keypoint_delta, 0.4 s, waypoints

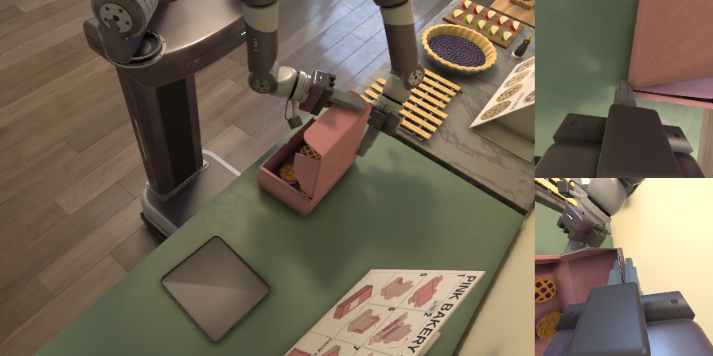R 248 647 680, 96 23 -13, 21 -96 -16, 8. L 308 817 690, -37 80 -47, -78 2 63, 0. Base. Camera 876, 6 81 58, 100 -7 0

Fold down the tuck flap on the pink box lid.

R488547505508488502504443504 L500500500500501500500501500 B501501500
